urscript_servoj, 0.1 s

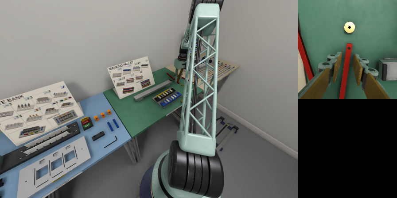R joints 48 53 82 0 45 -38, 645 -671 30, 0 0 -100, 16 99 0, 32. Torso joints 146. Camera 46 162 717, 56 -41 -72, -59 -81 0
servoj([0.8305, 0.9236, 1.4325, 0.0050, 0.7860, -0.6689])
rq_move(209)
set_torso([0.146])

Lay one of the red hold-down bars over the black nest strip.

servoj([0.8305, 0.9269, 1.4366, 0.0049, 0.7745, -0.6687])
